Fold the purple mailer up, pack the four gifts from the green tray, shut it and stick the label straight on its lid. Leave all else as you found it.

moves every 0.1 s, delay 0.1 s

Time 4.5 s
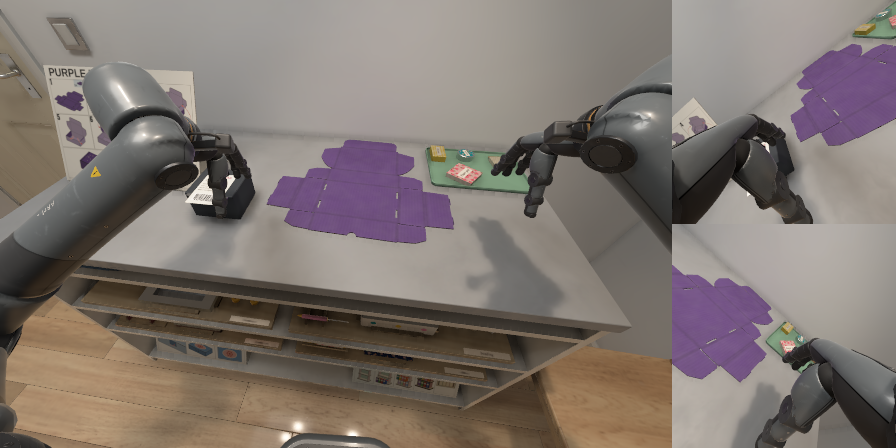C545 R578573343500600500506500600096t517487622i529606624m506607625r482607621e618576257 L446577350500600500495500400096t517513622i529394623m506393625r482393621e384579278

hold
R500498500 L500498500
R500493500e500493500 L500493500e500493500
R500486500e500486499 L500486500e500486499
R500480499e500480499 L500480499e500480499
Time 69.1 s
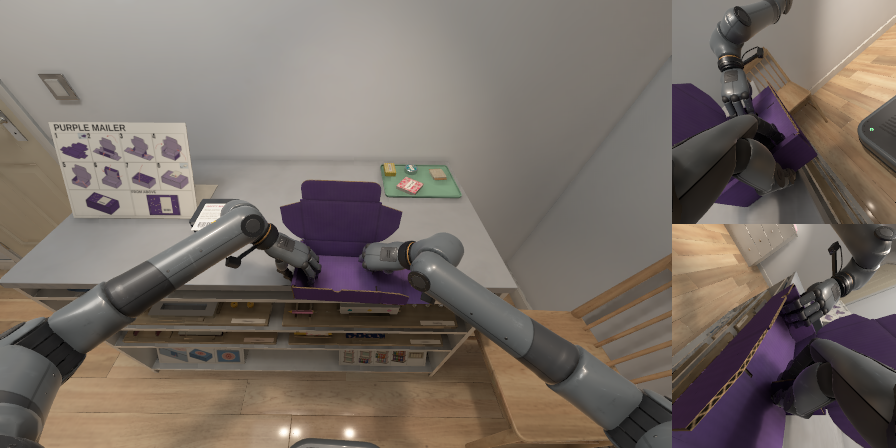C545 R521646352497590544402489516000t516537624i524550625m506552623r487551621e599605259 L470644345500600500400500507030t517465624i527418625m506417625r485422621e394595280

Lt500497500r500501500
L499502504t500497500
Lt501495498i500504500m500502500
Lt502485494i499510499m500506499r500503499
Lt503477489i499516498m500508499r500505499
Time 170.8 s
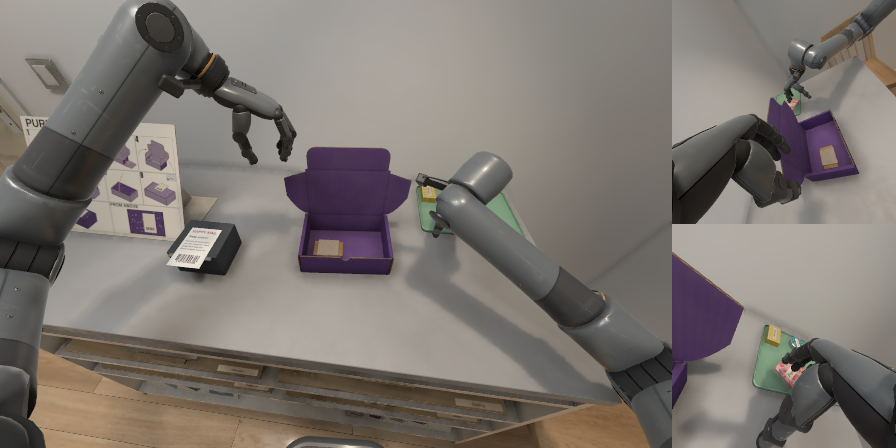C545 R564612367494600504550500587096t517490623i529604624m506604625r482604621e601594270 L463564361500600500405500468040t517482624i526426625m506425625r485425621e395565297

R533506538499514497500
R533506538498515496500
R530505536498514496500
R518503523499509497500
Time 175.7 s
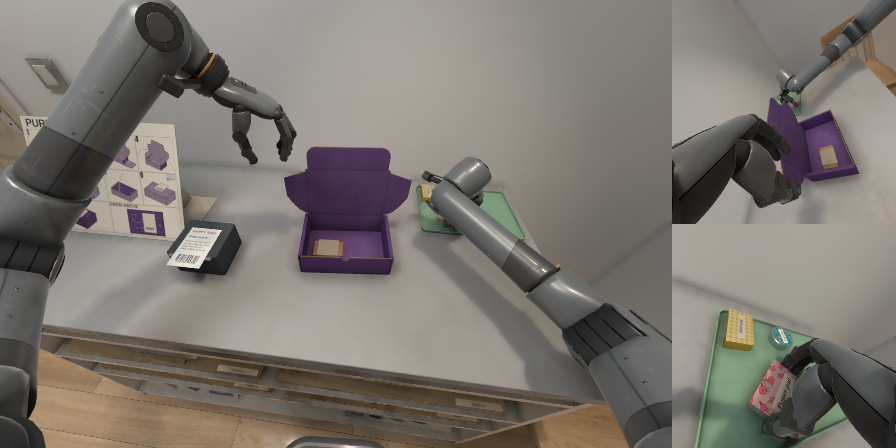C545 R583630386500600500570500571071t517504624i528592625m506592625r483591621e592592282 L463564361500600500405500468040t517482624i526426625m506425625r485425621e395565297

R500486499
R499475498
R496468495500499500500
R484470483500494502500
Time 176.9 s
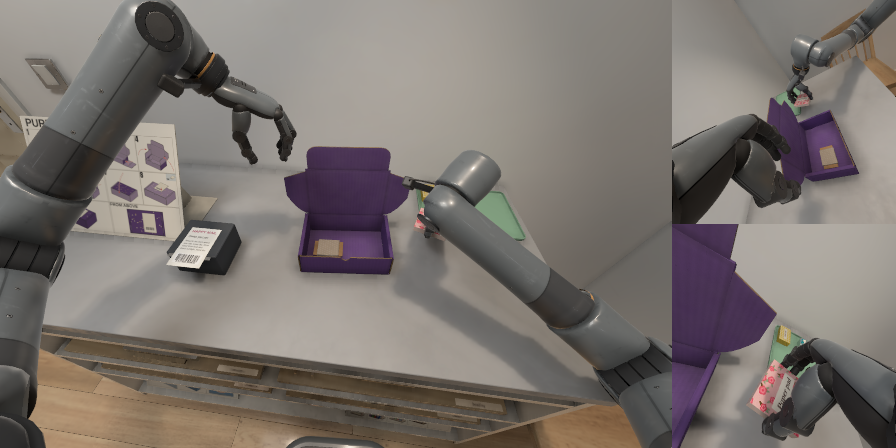C545 R552610359495600500540502592071t517504624i528592625m506592625r483591621e599596272 L463564361500600500405500468040t517482624i526426625m506425625r485425621e395565297

R447496482500486499500e487501513
R446497489500485499500e482501518
R444498496500485498500e477499523
R445500505500486498500e473496527
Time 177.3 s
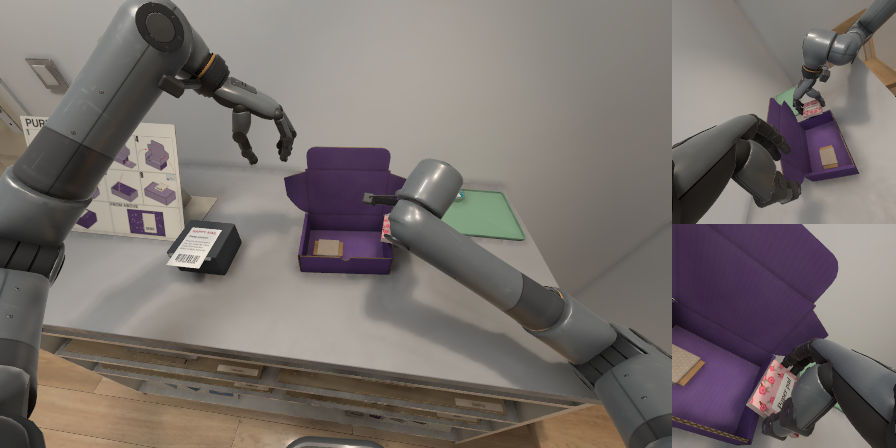C545 R529608352497600499520501598071t517504624i528592625m506592625r483591621e593597277 L463564361500600500405500468040t517482624i526426625m506425625r485425621e395565297

R449501510501487498500
R469501508501492499500
R489500503
hold
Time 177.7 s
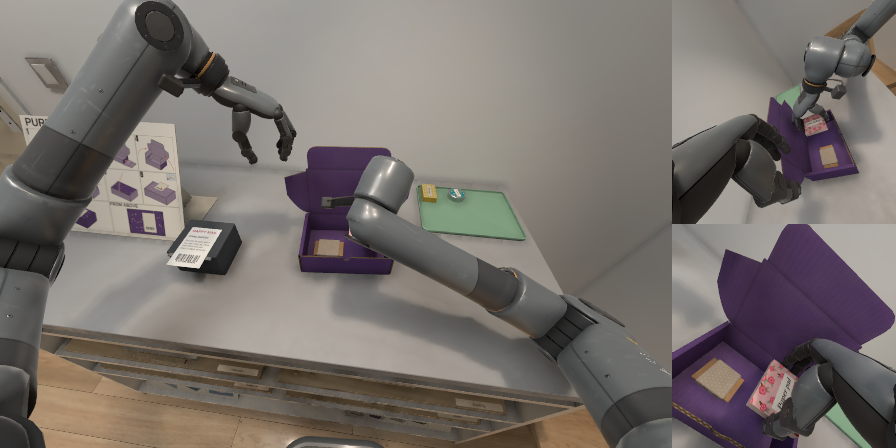C546 R513608355501600500505500600071t517504624i528592625m506592625r483591621e583595286 L463564361500600500405500468040t517482624i526426625m506425625r485425621e396565297

hold
hold
hold
R500515502
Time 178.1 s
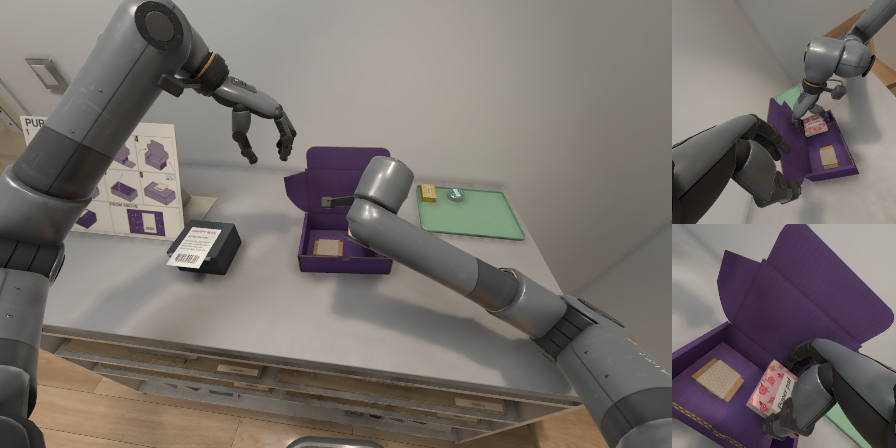C545 R512608355500600500505500600071t517504624i528592625m506592625r483591621e583595286 L463564361500600500405500468040t517482624i526426625m506425625r485425621e395565297

R501530503
R502538503
R502537503
R501529502
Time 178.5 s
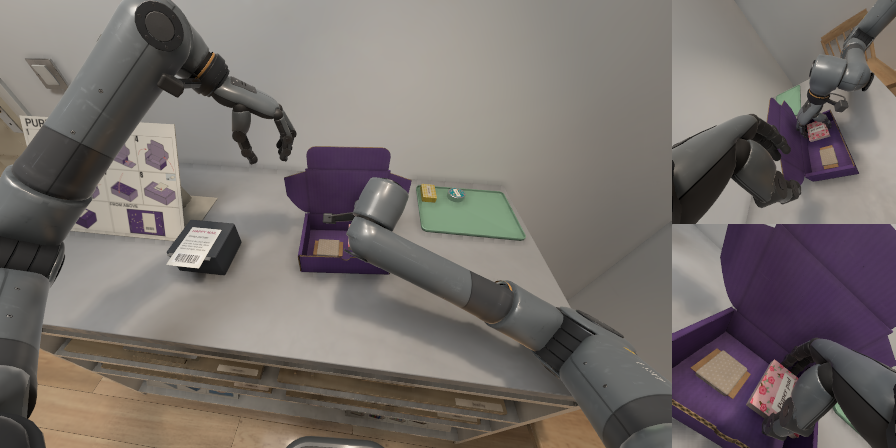C545 R513621356500600500505500600071t517504624i528592625m506592625r483591621e583598283 L463564361500600500405500468040t517482624i526426625m506425625r485425621e395565297

R500517500
R499508499
hold
R500500500
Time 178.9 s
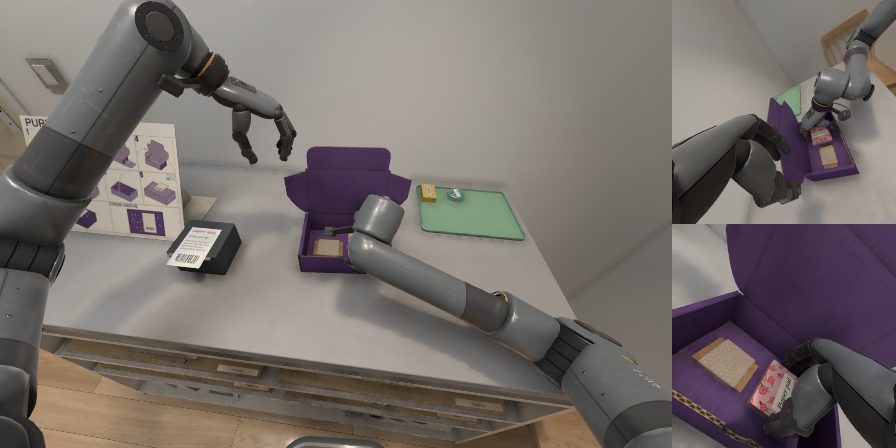C545 R513628357500600500505500600071t517504624i528592625m506592625r483591621e584601281 L463564361500600500405500468040t517482624i526426625m506425625r485425621e395565297

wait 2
R500501500
R500504500
R500506500
R500506500e502498500
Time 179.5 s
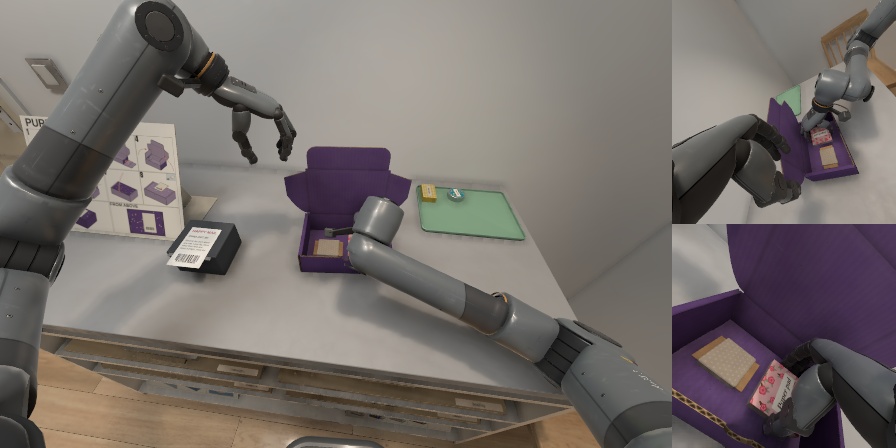C545 R513629357500600500505500600071t517504624i528592625m506592625r483591621e583601280 L463564361500600500405500468040t517482624i526426625m506425625r485425621e395565297

R500505500t502515500
R501505500
R500499500
R500499500
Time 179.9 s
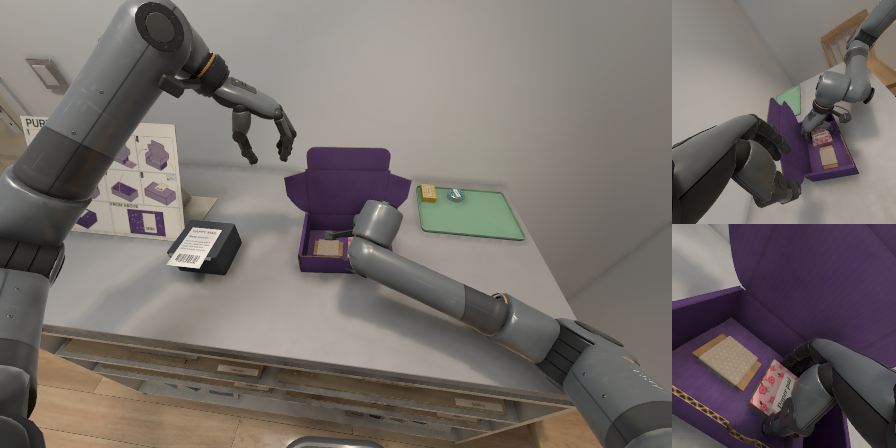C545 R513630357500600501505499600071t517504624i528592625m506592625r483591621e584601281 L463564361500600500405500468040t517482624i526426625m506425625r485425621e395565297

R500500500
hold
hold
Rt500516500i500492500
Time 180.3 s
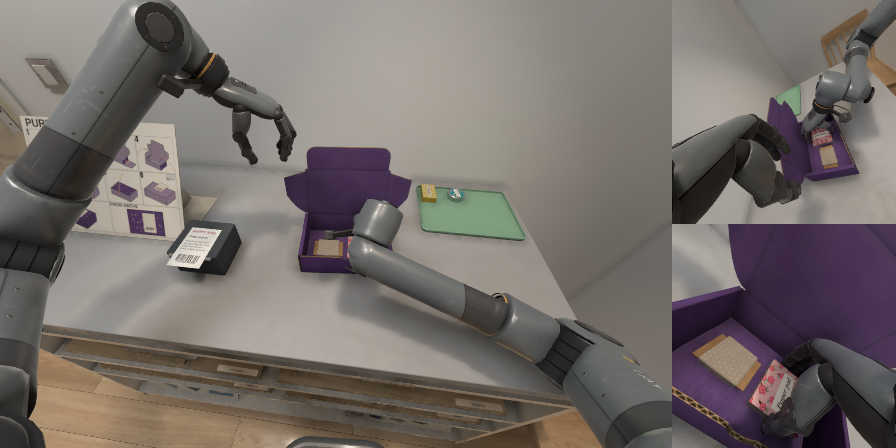C545 R513630357500600500505500600071t518504624i528592625m506592625r483591621e584601280 L463564361500600500405500468040t517482624i526426625m506425625r485425621e395565297

hold
R501499500
Rt500511500i500495500m500496500
Rt500503500i500498500m500499500r500499500
Rt500499500i500501500m500501500r500501500
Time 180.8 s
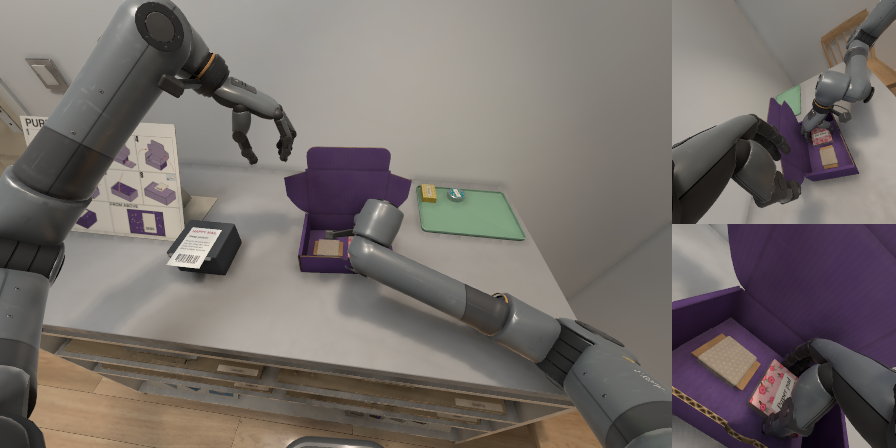C545 R513630357500600500505500600071t518504624i528592625m506592625r483591621e584601280 L463564361500600500405500468040t517482624i526426625m506425625r485425621e395565297

Rt500499500i500502500m500502500r500502500
Rt500499500i500502500m500502500r500503500
Rt500498500i500503500m500503500r500503500
Rt500495500i500504500m500505500r500505500
Rt500495500
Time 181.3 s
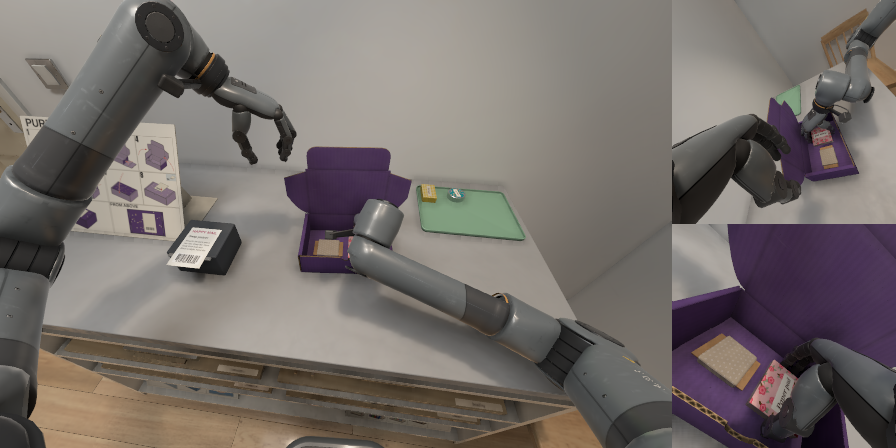C545 R513630357500600500505500600076t517501624i528595625m506594625r483594621e584601280 L463564361500600500405500468040t517482624i526426625m506425625r485425621e395565297

Ri500501500
Rm500502500
hold
hold
R500487499
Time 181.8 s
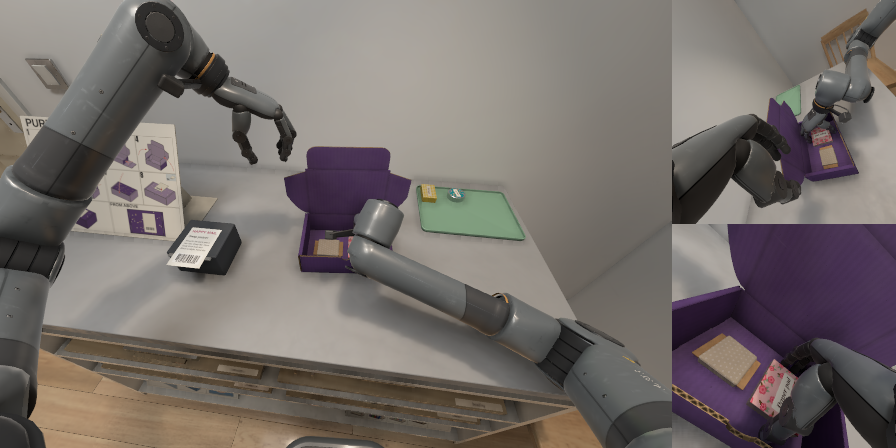C545 R513630357500600500505500600085t517496624i528597625m506598625r483597621e584601280 L463564361500600500405500468040t517482624i526426625m506425625r485425621e395565297

R499473499
R499460498500499500500m500499500
R501454497t500503500i500497500m500498500r500497500
R511459494499498499500t500505500i500495500m500495500r500495500
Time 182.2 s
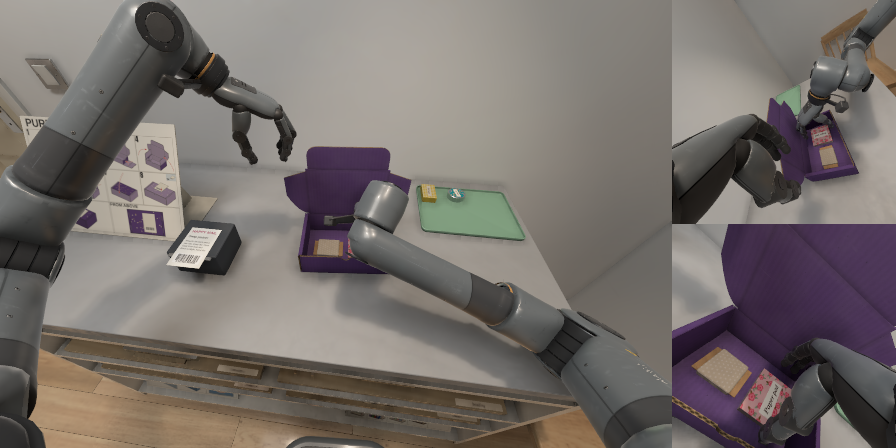C545 R513617356500600500504500600085t517496624i528597625m506598625r483597621e584598283 L463564361500600500405500468040t517482624i526426625m506425625r485425621e395565297

R524468491499496498500r500495500
R538480490499494498500t499505500i500495500m500495500r500495500e530490486
R548488491499492497500m500495500
R552492496499491497500t500503500i500499500m500499500
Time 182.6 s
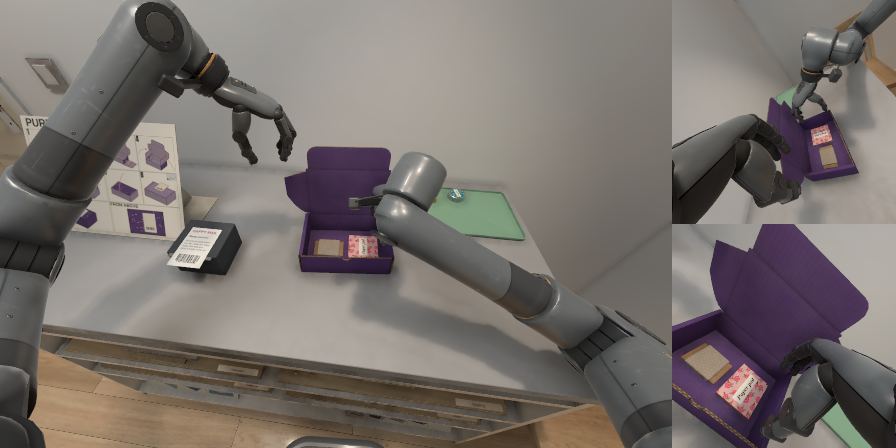C545 R525606352502600500497501600073t517502624i528591625m506593625r483591621e591594282 L463564361501600500405501468040t517482624i526426625m506425625r485425621e395565297

R552494502499491496500t500508500i500496500m500498500
R551497510499490496500t500501500i500499500m500499500
R548500517499490496500t500499500m500498500
R546503524500490495500
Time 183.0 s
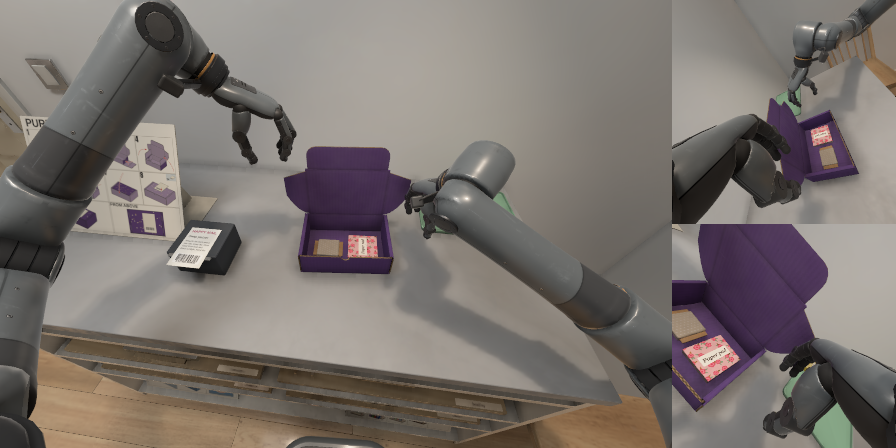C545 R547604355508600499482502598066t517507624i527588625m506590625r484590621e604589271 L463564361500600500405501468040t517482624i526426625m506425625r485425621e395565297

R543505530501490495500i500501500
R539506534502491495500
R536507537502491495500
R533509539502491495500
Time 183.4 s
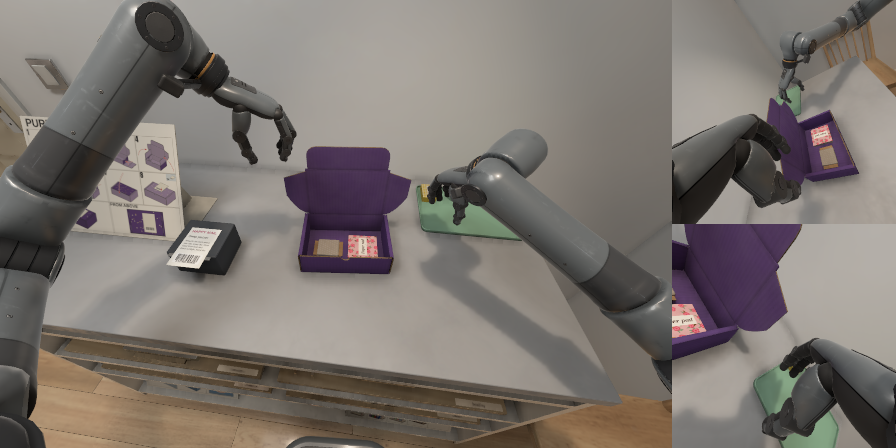C545 R565606368515599502469503595068t517504624i527589625m506590625r484590621e608585269 L463564361500600500405500468040t517482624i526426625m506425625r485425621e395565297

R530510541503491495500
R527510543504490495500
R526510544504490494500
R524510544504490494500
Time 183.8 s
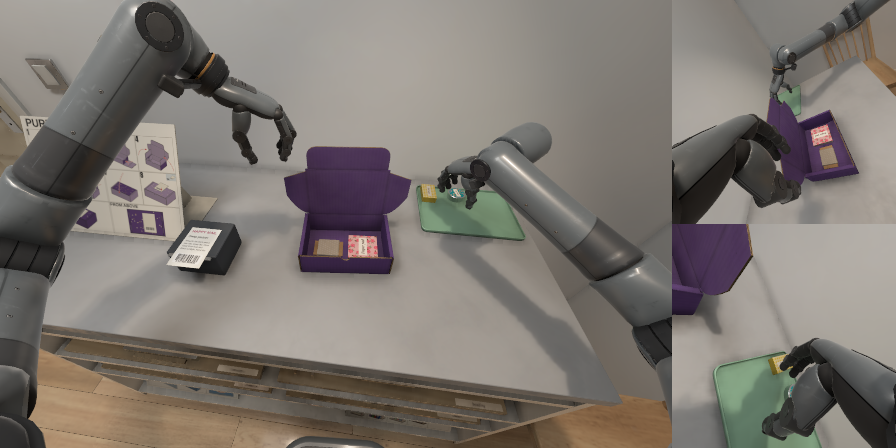C545 R578610386521597508455502589068t517504624i527589625m506590625r484590621e605581276 L463564361500600500405500468040t517482624i526426625m506425625r485425621e395565297

R523509545505490494500
R522508545507489493500
R521507542507489493500
R512505526505493495500
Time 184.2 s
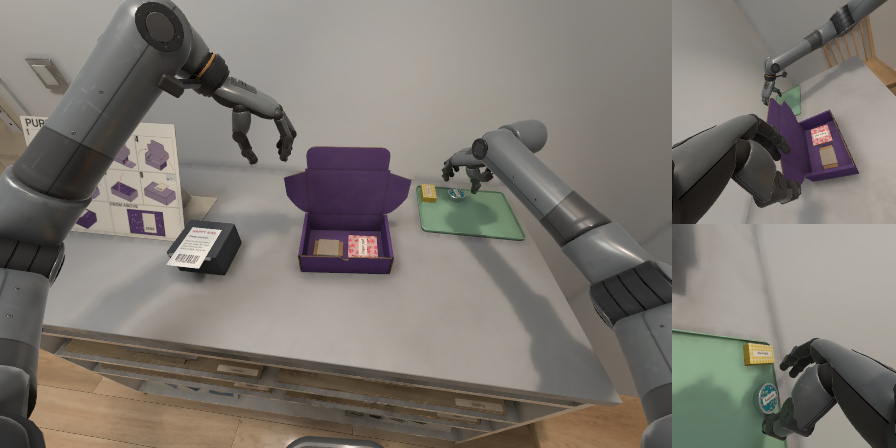C545 R589614405528594519442501581068t517504624i527589625m506590625r484590621e596577288 L463564361500600500405500468040t517482624i526426625m506425625r485425621e395565297

R503501509
hold
hold
hold
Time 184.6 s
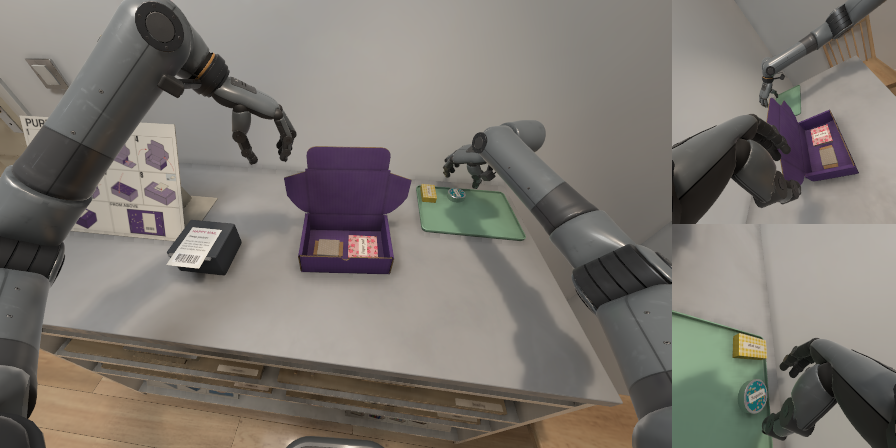C545 R591615410530593523439500579068t517504624i527589625m506590625r484590621e591574293 L463564361500600500405500468040t517482624i526426625m506425625r485425621e395565297

hold
R499501501
R499501501
hold
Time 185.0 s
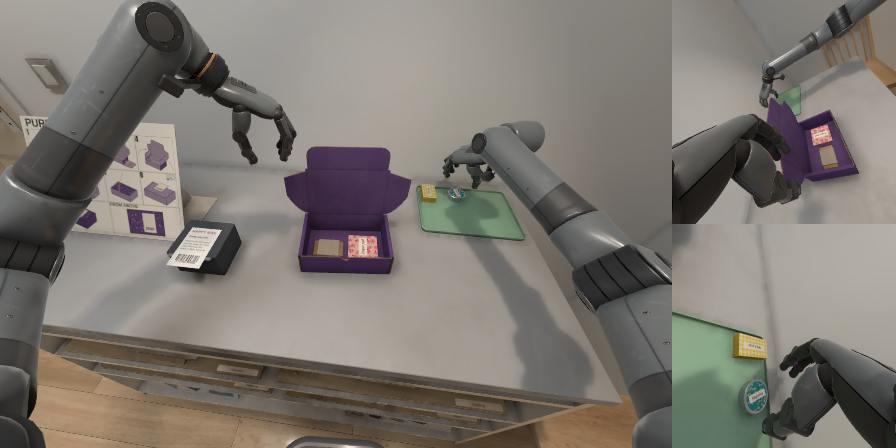C546 R591615410530593523439500579068t517504624i527589625m506590625r484590621e591574293 L463564361500600500405500468040t517482624i526426625m506425625r485425621e395565297

hold
R502512499t500498500i500502500m500502500r500501500
R504524498
R503527498t500498500
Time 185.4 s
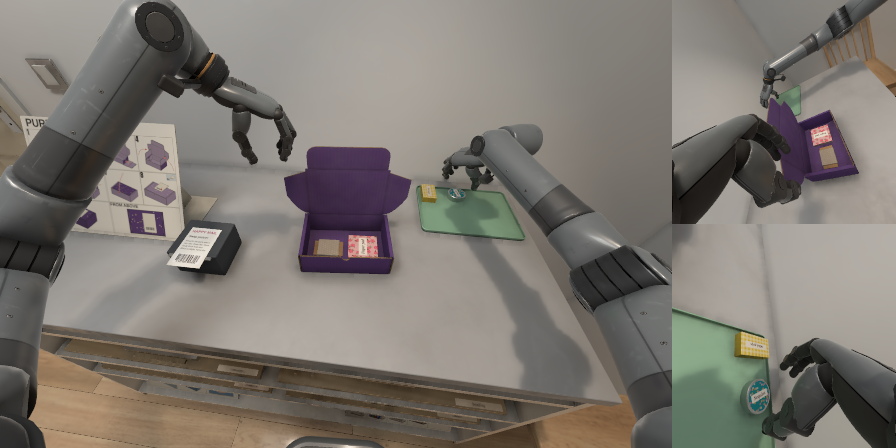C545 R591618410530593523439500579070t517504624i528590625m506590625r484590621e591575293 L463564361500600500405500468040t517482624i526426625m506425625r485425621e395565297

R502520499r500501500
R500511499
hold
hold
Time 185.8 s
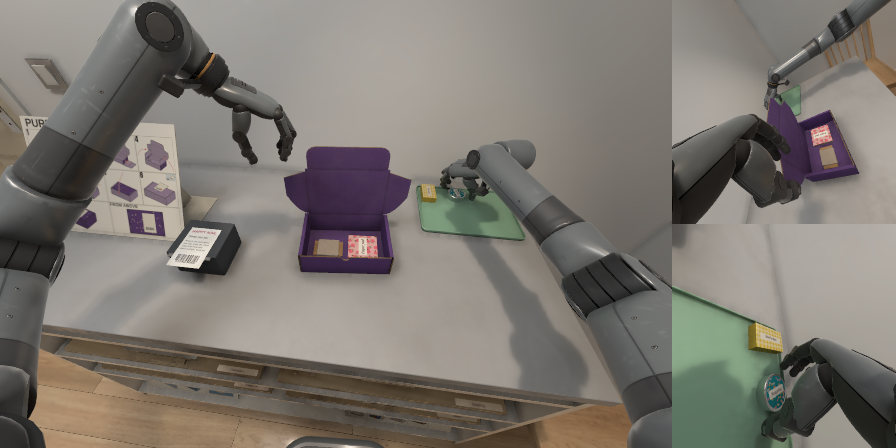C546 R592625410530593523439500579072t517502624i528591625m506591625r483591621e589578293 L463564361500600500405500468040t517482624i526426625m506425625r485425621e395565297

hold
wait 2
R501500499
hold
hold
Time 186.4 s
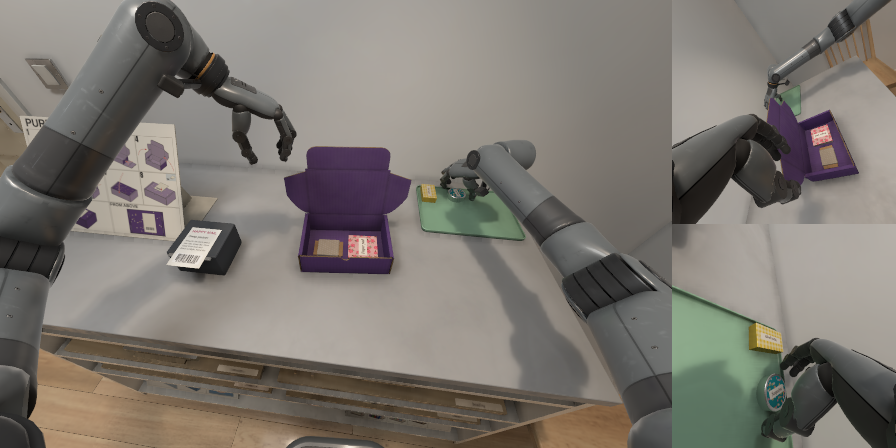C545 R592625409530593523439500579072t517502624i528591625m506591625r483591621e590578293 L463564361500600500405500468040t517482624i526426625m506425625r485425621e395565297

hold
R500501500
R500503500
R500505500
R500506499
R500506499
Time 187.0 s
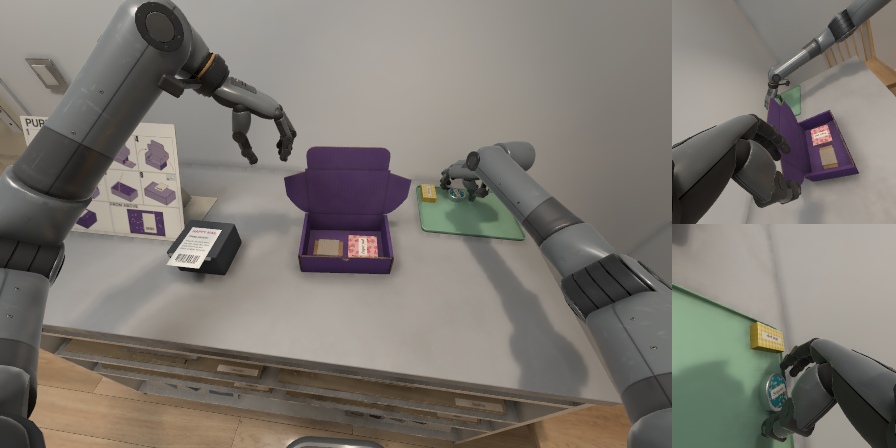C545 R592627409530593523439500579072t517502624i528591625m506591625r483591621e589578293 L463564361500600500405500468040t517482624i526426625m506425625r485425621e395565297

R500505500
R500505500
R500505500
R500506500
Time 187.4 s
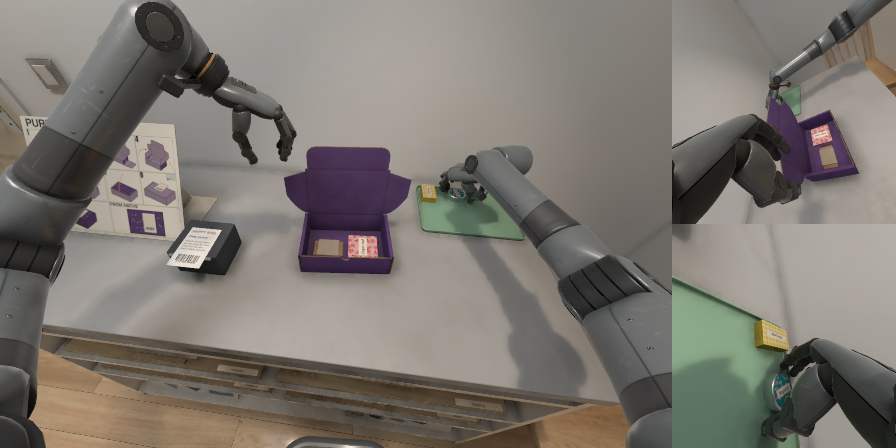C545 R592629409530593523439500579072t517502624i528591625m506591625r483591621e589579293 L463564361500600500405500468040t517482624i526426625m506425625r485425621e395565297

R500506500
R500500499
hold
hold
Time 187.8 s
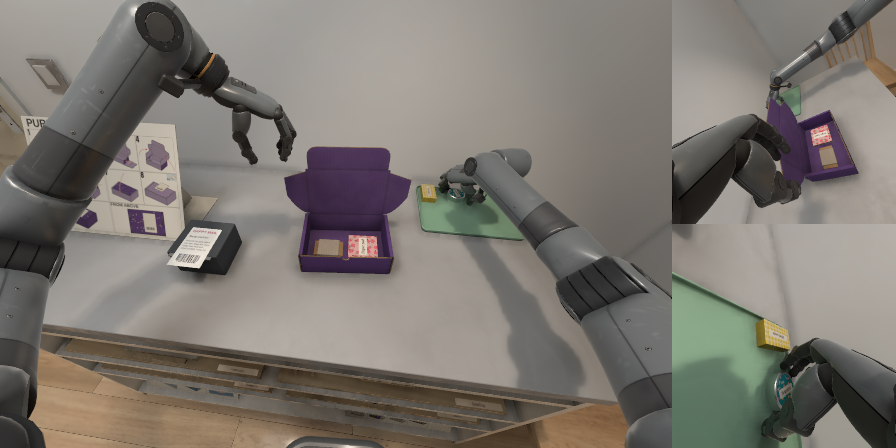C545 R592630409529593523439499579072t517502624i528591625m506591625r483591621e589580293 L463564361500600500405500468040t517482624i526426625m506425625r485425621e395565297

hold
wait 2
Rt500504500i500495500m500495500r500495500
R500499500
Rt500504500m500495500r500495500
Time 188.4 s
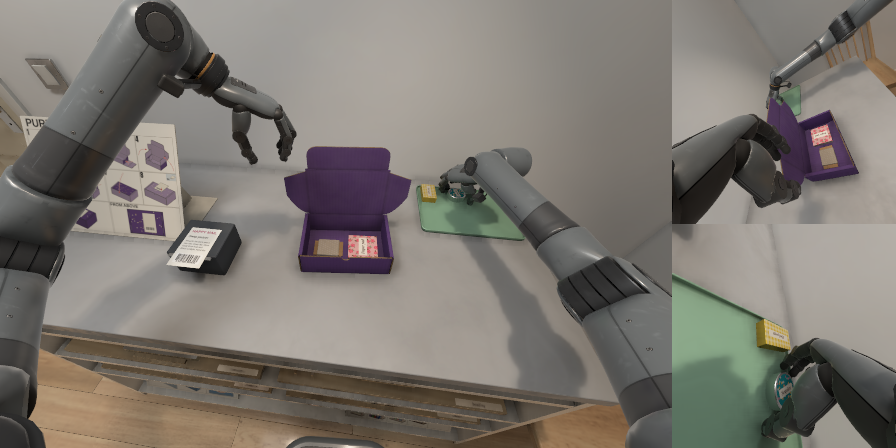C545 R592630409529593523439500579072t517502624i528591625m506591625r483591621e589580293 L463564361500600500405500468040t517482624i526426625m506425625r485425621e395565297

Rt500504500i500495500m500495500r500495500
Rt500504500i500495500m500495500r500495500
Rt500504500i500495500m500495500r500495500
Rt500504500i500495500m500495500r500495500
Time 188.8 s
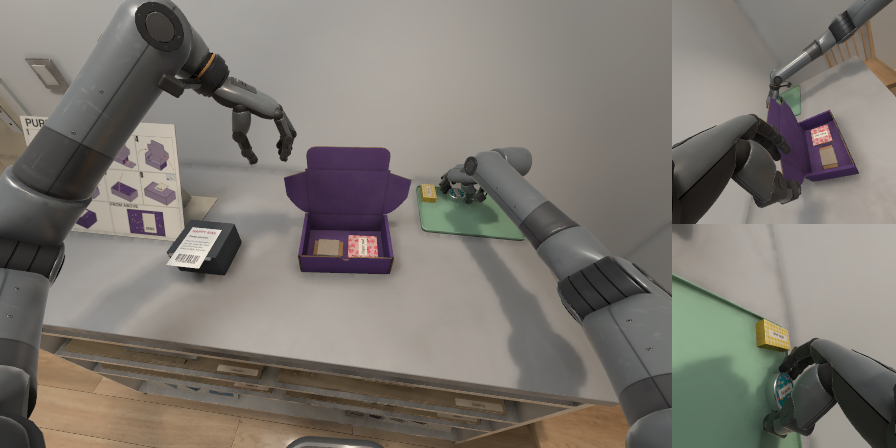C545 R592630409530593523439500579059t517508624i527584625m506583625r484583621e589580292 L463564361500600500405500468040t517482624i526426625m506425625r485425621e395565297

Rt500504500i500495500m500495500r500495500
Rt500504500i500495500m500495500r500495500
Rt500504500i500495500m500495500r500495500
Rt500499500i500495500m500499500r500495500
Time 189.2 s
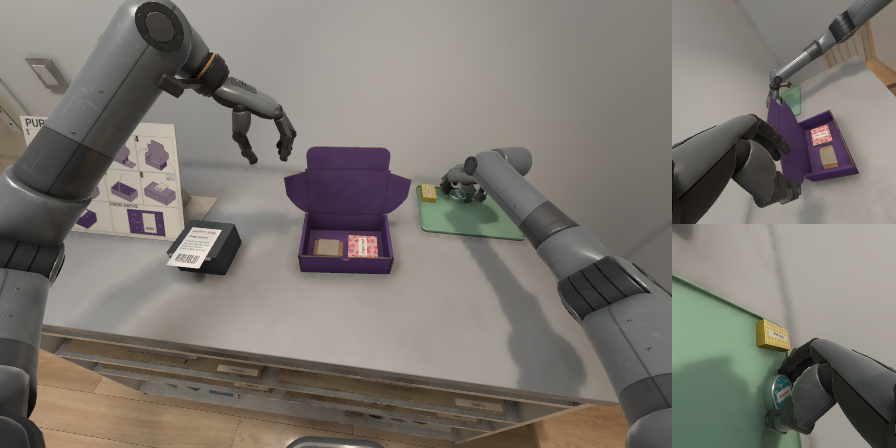C545 R592630409530593523439500579049t517512624i526578625m506578625r485577621e589580292 L463564361500600500405500468040t517482624i526426625m506425625r485425621e395565297

Rt500501500i500499500m500499500r500495500
Rt500508499i500498499m500498499
Rt501515498i500495499m500496499
Rt501517498i499492499m500495499
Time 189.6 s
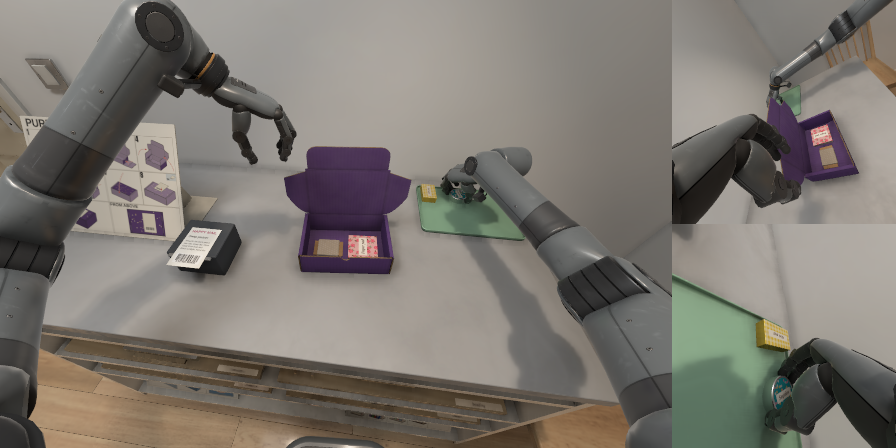C545 R592630409530593523439500579047t517512624i526576625m506577625r485572621e589580292 L463564361500600500405500468040t517482624i526426625m506425625r485425621e395565297

hold
Rt501516498i499490498m500492498r500498500
hold
hold
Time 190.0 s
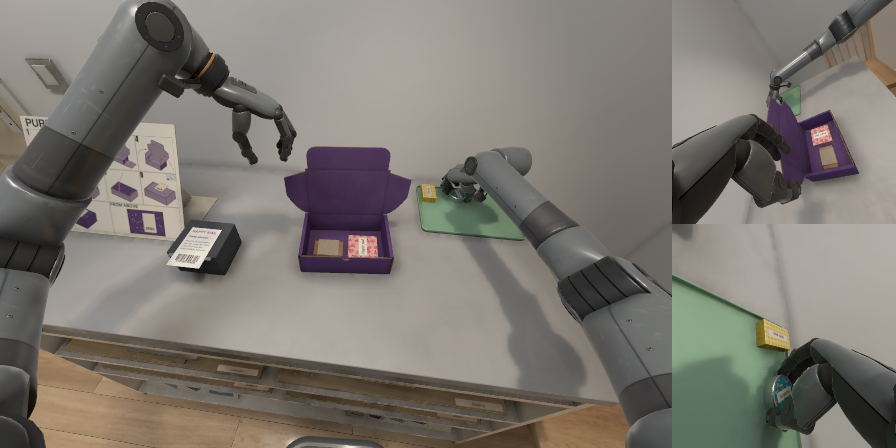C545 R592630409530593523439500579045t516515623i526576625m506577625r485571621e589580292 L463564361500600500405500468040t517482624i526426625m506425625r485425621e395565297

R500493500
R500486500
R499475500
R496468496
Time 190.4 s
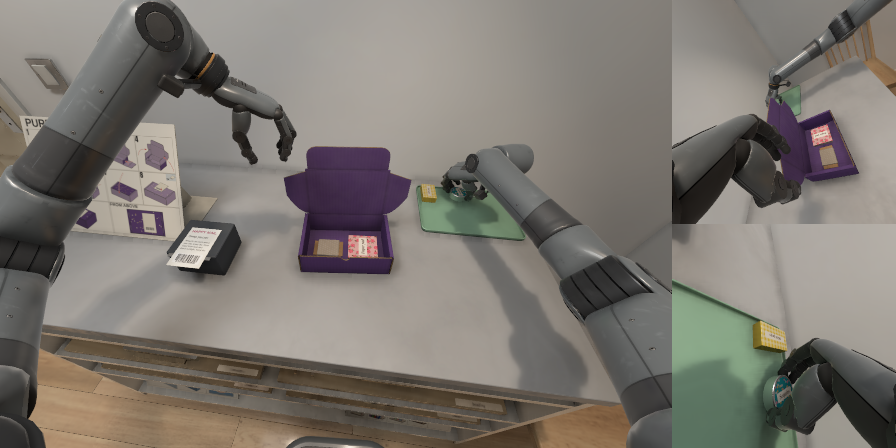C546 R592627409530593523439500579044t516514624i526575624m506576625r485569621e589579292 L463564361500600500405500468040t517482624i526426625m506425625r485425621e395565297

R484472483500502501500
R473482467500504501500
R470488457499504501500
R472489453499504501500
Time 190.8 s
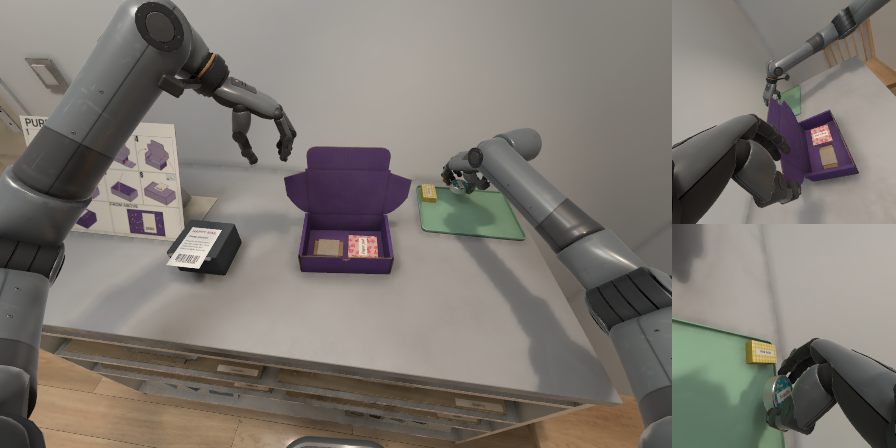C546 R586616402530593522441500581044t516514624i526575624m506576625r485569621e597580286 L463564361500600500405500468040t517482624i526426625m506425625r485425621e395565297

R473491453499503501500
R472493453499503501500
R471493454499503501500
R469493454499503501500
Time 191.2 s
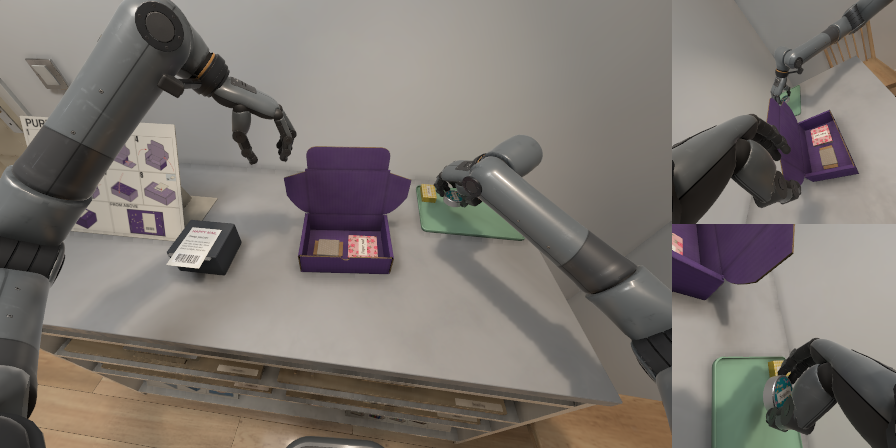C545 R574611382530593521445499584044t516514624i526575624m506576625r485569621e606585273 L463564361500600500405500468040t517482624i526426625m506425625r485425621e395565297

R466493457499503500500
R462495460499502500500
R457497465499502500500
R453498470499503500500
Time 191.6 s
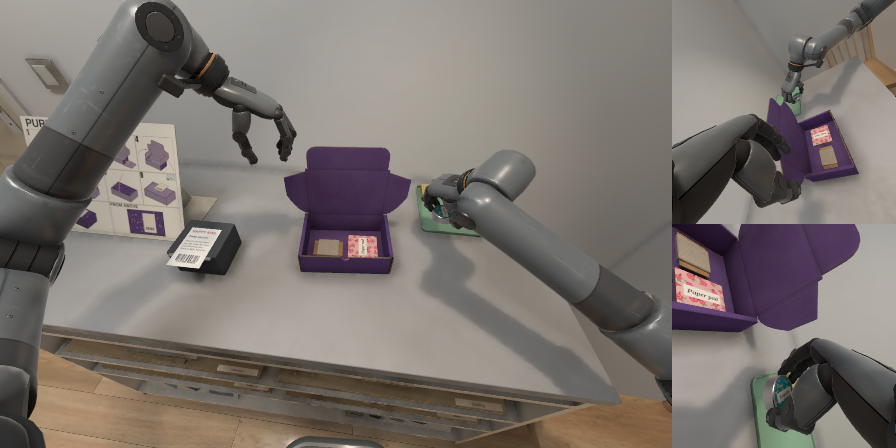C545 R560608364531593520449499586044t516514624i526575624m506576625r485569621e609588265 L463564361500600500405500468040t517482624i526426625m506425625r485425621e395565297

R449498477
R446499484500502499500
R444500492500502499500e470506532
R444502499t503517498i499491499
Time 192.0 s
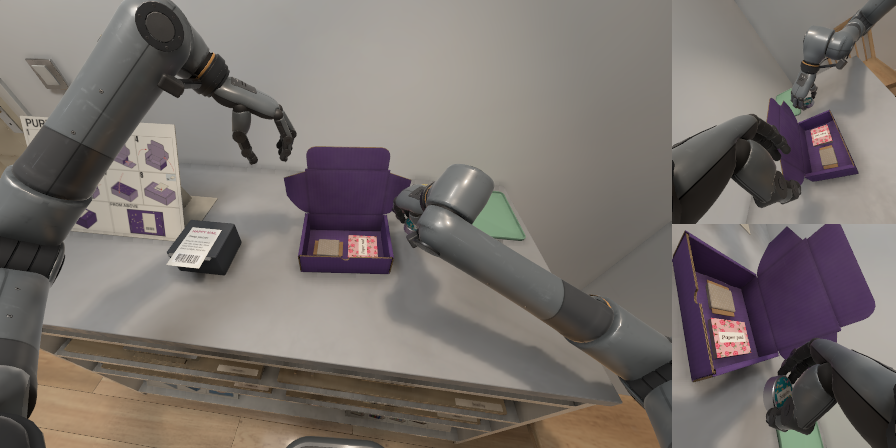C545 R539607353532593518452499588044t516514624i526575624m506576625r485569621e601593272 L463564361500600500405500468040t517482624i526426625m506425625r485425621e395565297

R444503505500501499500
R449503508500501499500
R468502506
R488501502
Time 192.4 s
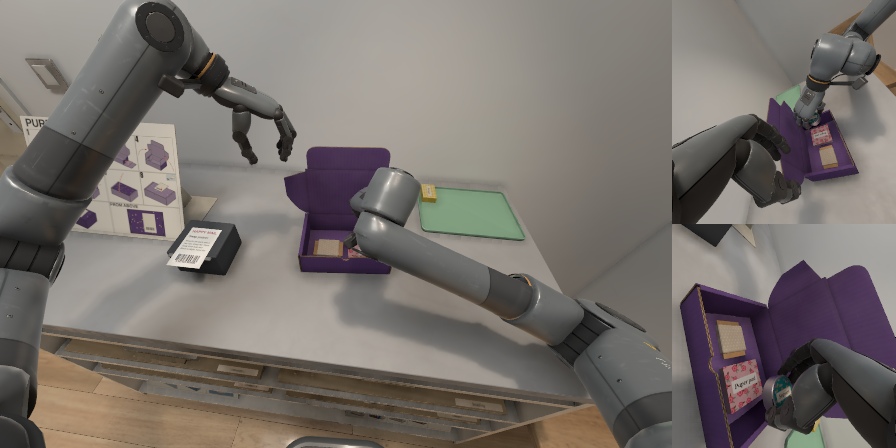C546 R516608355534592517454500589044t518515624i526575625m506576625r485569621e585594286 L463564361500600500405500468040t517482624i526426625m506425625r485425621e395565297

hold
hold
Rt500516498
hold
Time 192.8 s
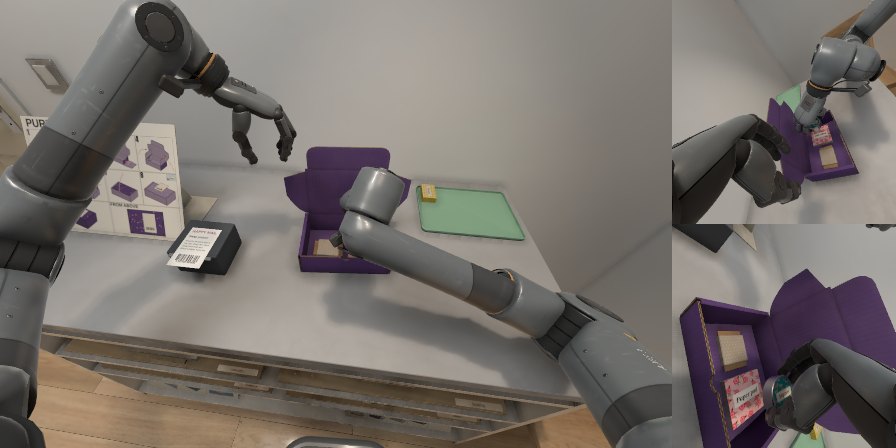C545 R512609356534593517454500589044t518515624i526575625m506576625r485569621e583594287 L463564361500600500405500468040t517482624i526426625m506425625r485425621e395565297

R500506501
R502518502
R502528502
R501530503
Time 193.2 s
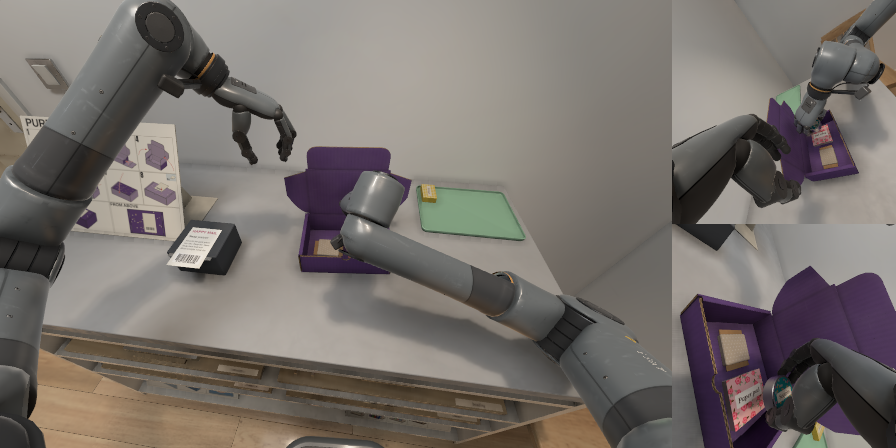C545 R513612356534593517454500589044t517514624i526575625m506576625r485569621e584595286 L463564361500600500405500468040t517482624i526426625m506425625r485425621e395565297

R501526503
R500518501
R500510499
hold
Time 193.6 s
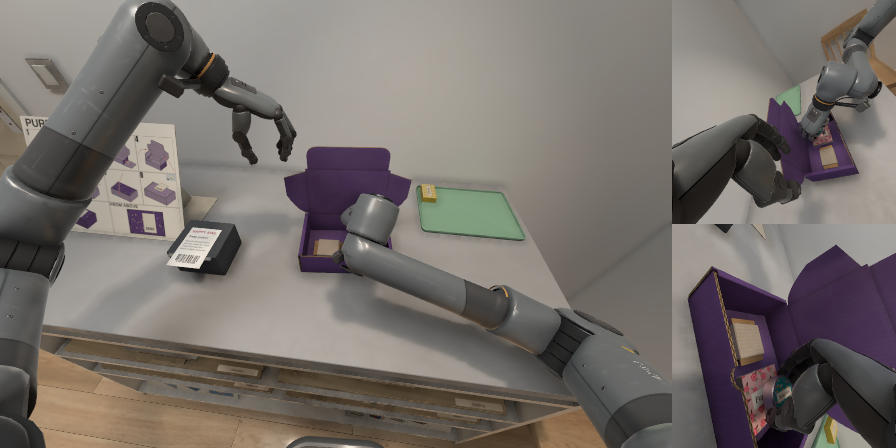C546 R513623357534593517454500589044t516514624i526575625m506576625r485569621e584598283 L463564361500600500405500468040t517482624i526426625m506425625r485425621e395565297

hold
hold
R500501500
R500503500
R500505500
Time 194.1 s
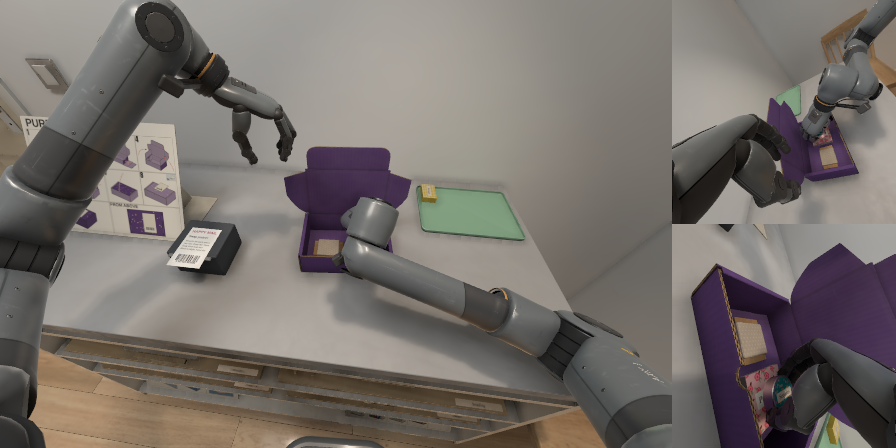C545 R513624357533593517454500589044t516514624i526575625m506576625r485569621e584599282 L463564361500600500405500468040t517482624i526426625m506425625r485425621e395565297

R500506500
R500506500
R500506500
R500500500t503517498m500493499
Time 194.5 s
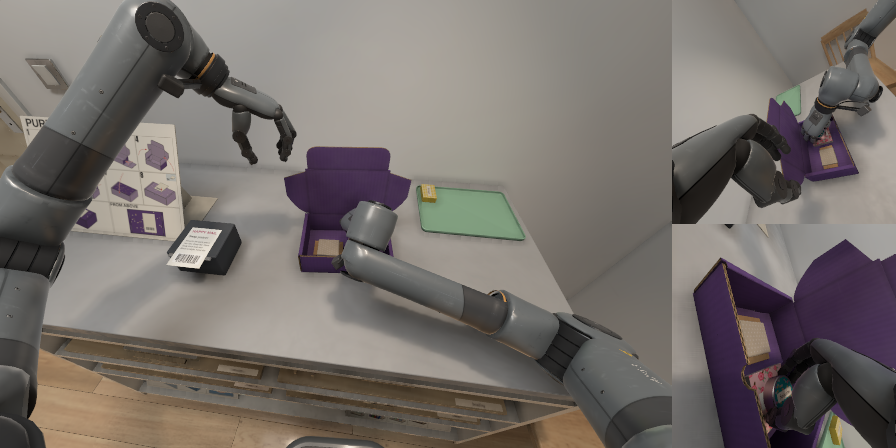C545 R513626357533593517454500589044t516514624i526575625m506576625r485569621e584599282 L463564361500600500405500468040t517482624i526426625m506425625r485425621e395565297

hold
hold
R501500500
hold
